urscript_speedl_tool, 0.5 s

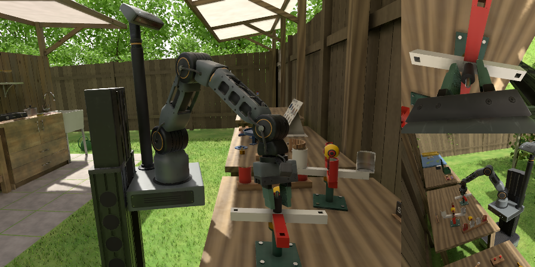R 179 311 631, 4 98 -21, -98 0 -17, 32. Base. Camera 468, -1 19 98, 100 5 0

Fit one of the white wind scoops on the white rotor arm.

speedl(in_tool([0.008, 0.000, -0.040, 0.00, 0.00, 0.00]), a=5)
rq_move(158)
set_base([0.000, 0.000, 0.000])
